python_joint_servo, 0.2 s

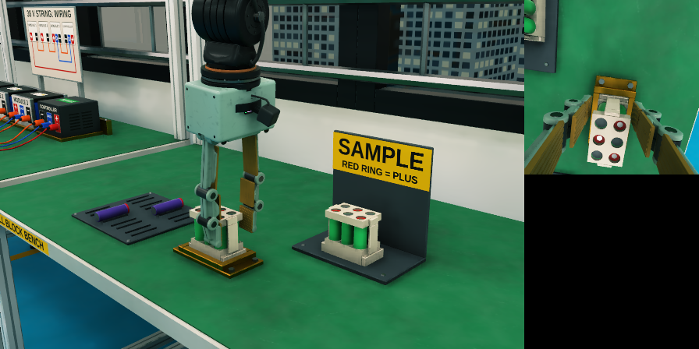R joints 68 43 112 11 21 -78, 333 -672 875, 9 -3 -100, 0 100 -3, 64. Torso joints 153. Camera -346 -86 1231, 69 -67 -29, -70 -71 -2
arm.servo_j([1.179, 0.759, 1.958, 0.197, 0.365, -1.358])
arm.gripper.move(0.064)
torso.move(0.153)

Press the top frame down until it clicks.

arm.servo_j([1.179, 0.759, 1.957, 0.196, 0.366, -1.357])
